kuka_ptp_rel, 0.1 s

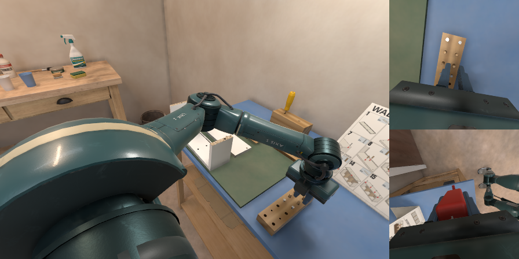R joints 80 58 -72 101 -93 100 -48, 463 -299 1012, 0 1 -100, -100 0 0, 42. L joints 77 37 -92 91 -111 74 58, 528 167 871, 20 1 -98, 0 -100 -1, 19. Torso joints 414. Base. Head 58 36. Camera 77 74 1358, 43 69 -58, 84 -54 0

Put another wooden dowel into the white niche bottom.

R: PTP_REL {A1 -0.01, A2 -0.04, A3 -0.01, A4 -0.08, A5 -0.01, A6 0.00, A7 -0.04}
R: GRIP(31.8)
L: PTP_REL {A1 0.05, A2 -0.12, A3 0.04, A4 -0.25, A5 0.11, A6 0.03, A7 -0.16}
